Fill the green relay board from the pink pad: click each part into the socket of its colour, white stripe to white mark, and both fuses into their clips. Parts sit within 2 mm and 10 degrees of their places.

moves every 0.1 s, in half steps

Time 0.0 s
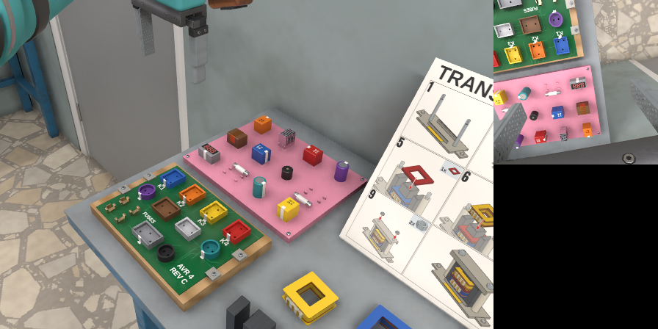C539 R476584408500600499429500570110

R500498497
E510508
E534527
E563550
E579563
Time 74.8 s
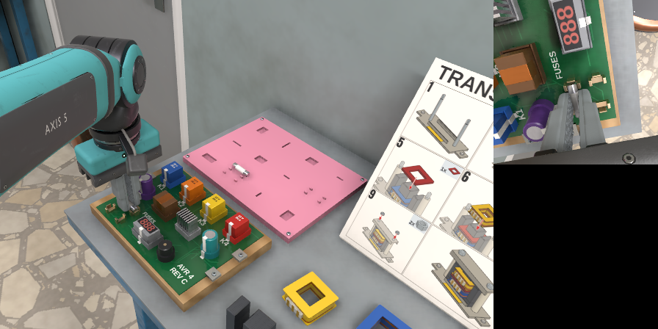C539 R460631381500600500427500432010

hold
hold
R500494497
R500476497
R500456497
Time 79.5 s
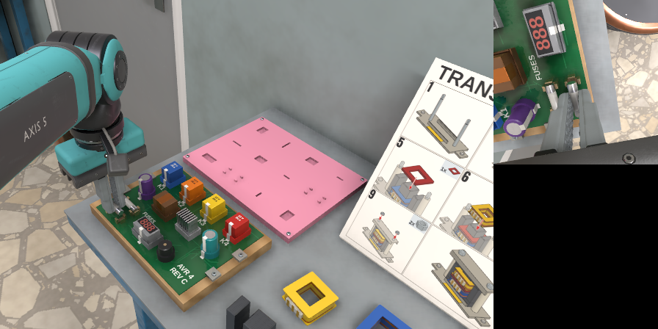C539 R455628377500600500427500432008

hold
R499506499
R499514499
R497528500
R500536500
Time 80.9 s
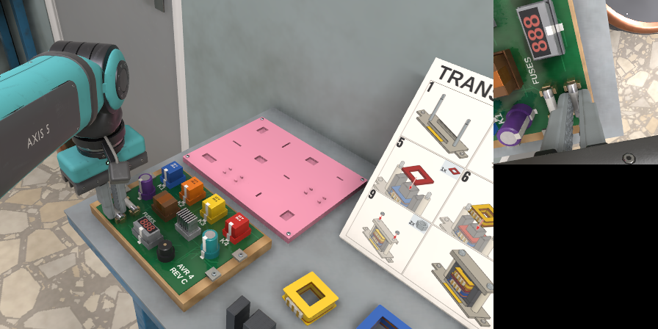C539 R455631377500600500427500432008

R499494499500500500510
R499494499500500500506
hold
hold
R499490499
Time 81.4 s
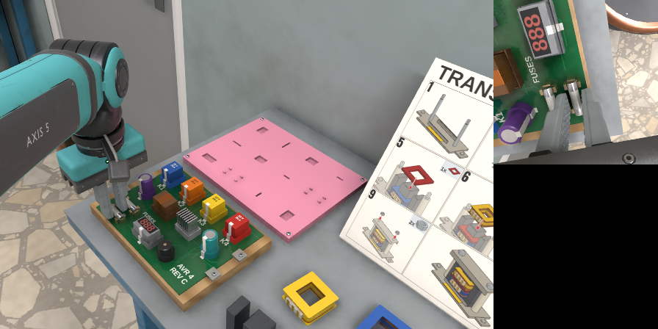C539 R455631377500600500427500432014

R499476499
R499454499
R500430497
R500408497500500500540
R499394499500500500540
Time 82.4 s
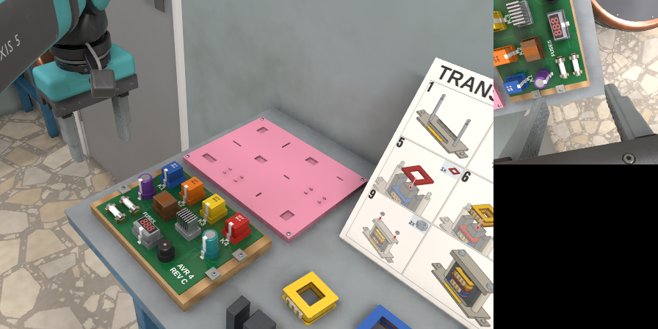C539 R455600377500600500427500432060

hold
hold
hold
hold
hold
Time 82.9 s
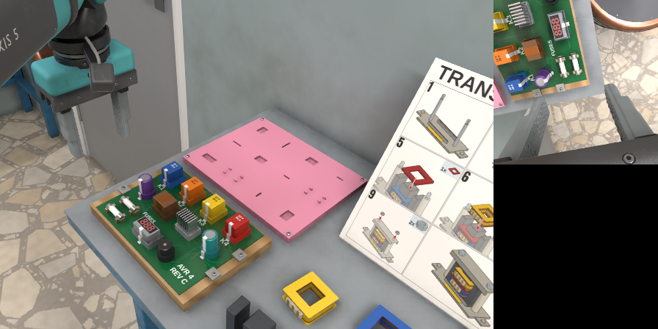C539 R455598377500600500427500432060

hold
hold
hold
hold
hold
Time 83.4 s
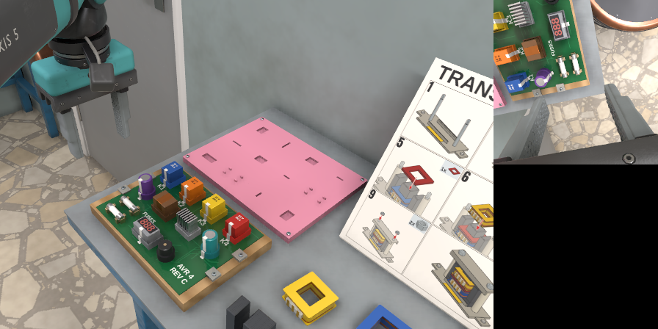C539 R455598377500600500427500432060

done
